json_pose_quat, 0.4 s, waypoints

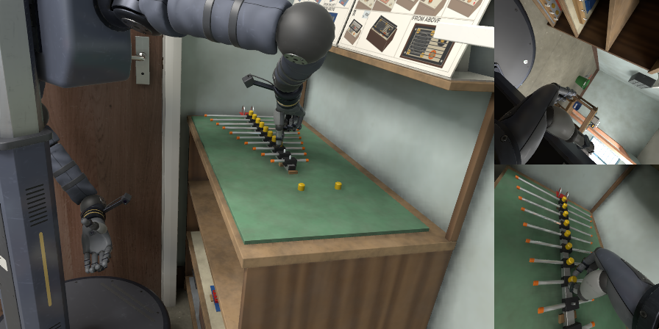R 444 -347 858, 0 0 -100, 94 34 0, 5, tips 15 33 124, 16 60 125, 7 45 62, -10 43 56, -22 42 51. L 0 -103 621, -67 -57 48, 5 61 79, 96, tips 15 12 123, 21 -106 124, 4 -106 125, -13 -107 122, -28 -104 102. Base. Camera -488 -865 1217, 77 51 -38, 58 -81 9
{"right": {"position": [0.444, -0.347, 0.858], "rotation": [0.002, -0.573, -0.819, 0.000], "gripper": 0.005, "thumb": [0.015, 0.033, 0.124], "index": [0.016, 0.060, 0.125], "middle": [0.007, 0.045, 0.062], "ring": [-0.010, 0.043, 0.056], "little": [-0.022, 0.042, 0.051]}, "left": {"position": [0.000, -0.103, 0.621], "rotation": [0.842, 0.403, -0.312, -0.178], "gripper": 0.096, "thumb": [0.015, 0.012, 0.123], "index": [0.021, -0.106, 0.124], "middle": [0.004, -0.106, 0.125], "ring": [-0.013, -0.107, 0.122], "little": [-0.028, -0.104, 0.102]}, "base": [0.000, 0.000, 0.000]}

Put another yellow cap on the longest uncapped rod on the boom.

{"right": {"position": [0.443, -0.347, 0.868], "gripper": 0.013, "thumb": [0.015, 0.028, 0.125], "index": [0.016, 0.065, 0.125], "middle": [0.007, 0.045, 0.063], "ring": [-0.010, 0.042, 0.057], "little": [-0.021, 0.041, 0.051]}}
